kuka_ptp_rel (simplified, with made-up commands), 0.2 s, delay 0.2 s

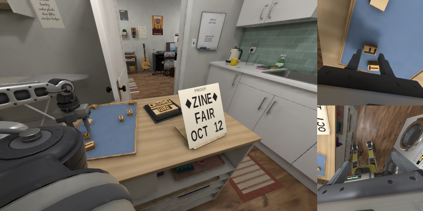R joints 164 32 -117 88 -31 110 -128, 300 -163 430, 0 0 -100, 0 -100 0, 110. L joints 77 135 -88 112 -82 83 42, 104 564 59, -3 -6 -100, 91 -41 0, 45. Torso joints 338. Base. Head 45 32. Camera 104 63 414, 60 60 -52, 71 -71 0

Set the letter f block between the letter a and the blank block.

L: PTP_REL {A1 0.11, A2 -0.16, A3 -1.25, A4 0.01, A5 -0.53, A6 -1.07, A7 0.03}
L: GRIP(51.7)
